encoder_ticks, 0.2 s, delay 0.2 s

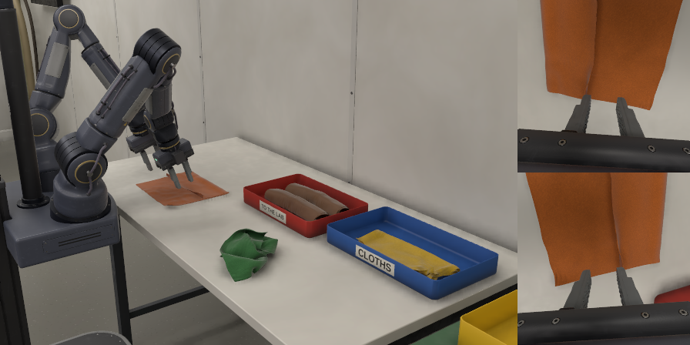R joints 1 34 30 126 -75 42 -4, 399 -89 867, 30 0 -95, 95 1 30, 35. L joints -18 27 1 128 -62 28 -17, 398 119 867, 29 0 -96, -96 -1 -29, 35. Torso joints 481. Base. Camera -366 -1703 1504, 51 79 -33, 84 -55 -2
2057,2433,2387,3480,1198,2531,1997,35,1841,2360,2062,3501,1344,2370,1857,35,481,0,0,2048

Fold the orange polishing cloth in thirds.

2083,2447,2435,3461,1366,2590,1877,35,1896,2365,2149,3485,1521,2463,1716,35,481,0,0,2048
